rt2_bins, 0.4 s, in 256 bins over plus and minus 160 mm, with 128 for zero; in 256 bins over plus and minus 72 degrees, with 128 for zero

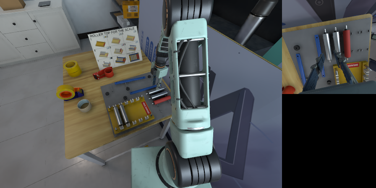R 537 -5 101, 1 4 -100, -90 -43 -3, 39. Camera -6 131 734, 59 -3 -80, -6 -100 0

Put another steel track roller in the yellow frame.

0 136 119 112 125 129 120 183
